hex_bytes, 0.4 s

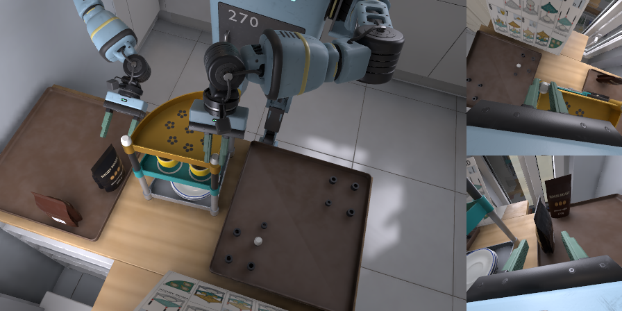R -291 932 552, -26 42 -87, -96 -1 28, 66. L -3 702 372, -6 90 -42, -98 1 17, 20. Base. Camera 1931, 4 88 47, 100 -5 0

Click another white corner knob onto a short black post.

80080080080080080065C7858059037F47FE819FF4800800800
